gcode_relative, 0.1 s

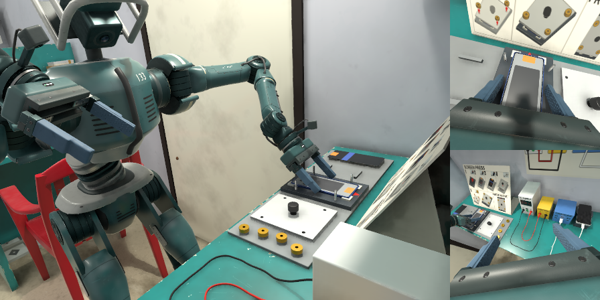R 395 -195 1111, 70 40 -59, 52 -85 4, 110. L 490 326 836, 73 -1 -68, -1 -100 0, 86. Base. Camera 809 -392 1234, -64 68 -35, 75 65 -10

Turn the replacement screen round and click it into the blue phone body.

T2 G91 G1 X0.1 Y0.3 Z4.8 A0.0 B0.0 C0.0 S90.6
